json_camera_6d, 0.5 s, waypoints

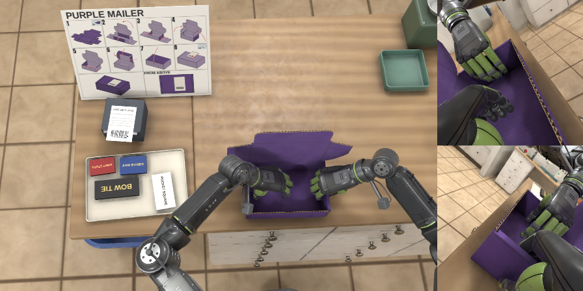R 308 146 1410, -13 39 91, -98 8 -18, 4, tips 16 37 123, 21 57 124, 5 56 124, -12 58 120, -28 55 110. L 154 146 1407, 4 43 90, -99 14 -2, 62, tips 14 -8 125, 21 -85 126, 4 -85 125, -13 -86 121, -28 -88 109. Base. Camera 2286, 0 -37 -93
{"right": {"position": [0.308, 0.146, 1.410], "rotation": [0.142, 0.916, -0.375, -0.981, 0.080, -0.178], "gripper": 0.004, "thumb": [0.016, 0.037, 0.123], "index": [0.021, 0.057, 0.124], "middle": [0.005, 0.056, 0.124], "ring": [-0.012, 0.058, 0.120], "little": [-0.028, 0.055, 0.110]}, "left": {"position": [0.154, 0.146, 1.407], "rotation": [0.132, 0.891, -0.434, -0.990, 0.137, -0.021], "gripper": 0.062, "thumb": [0.014, -0.008, 0.125], "index": [0.021, -0.085, 0.126], "middle": [0.004, -0.085, 0.125], "ring": [-0.013, -0.086, 0.121], "little": [-0.028, -0.088, 0.109]}, "base": [0.000, 0.000, 0.000]}

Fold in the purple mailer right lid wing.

{"right": {"position": [0.311, 0.144, 1.404], "rotation": [0.117, 0.915, -0.385, -0.990, 0.079, -0.115], "gripper": 0.006, "thumb": [0.016, 0.035, 0.123], "index": [0.021, 0.060, 0.125], "middle": [0.005, 0.059, 0.124], "ring": [-0.012, 0.060, 0.120], "little": [-0.028, 0.058, 0.110]}, "left": {"position": [0.154, 0.150, 1.422], "rotation": [0.134, 0.855, -0.501, -0.990, 0.142, -0.021], "gripper": 0.062, "thumb": [0.014, -0.008, 0.125], "index": [0.021, -0.086, 0.126], "middle": [0.004, -0.085, 0.125], "ring": [-0.013, -0.086, 0.122], "little": [-0.028, -0.088, 0.109]}, "base": [0.000, 0.000, 0.000]}
